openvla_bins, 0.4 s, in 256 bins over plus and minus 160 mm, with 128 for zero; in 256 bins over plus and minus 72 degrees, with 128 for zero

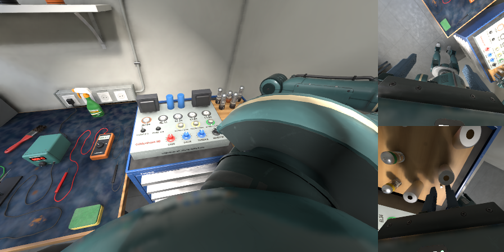R 265 22 541, 0 71 70, 71 49 -50, 21. L -344 -41 -5, 0 71 70, 65 -53 54, 110. Base. Head -49 44. Camera 458, 0 -71 -70

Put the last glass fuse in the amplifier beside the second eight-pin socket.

128 139 138 128 128 128 49 128 128 128 128 128 128 255 128 128 128 128 128
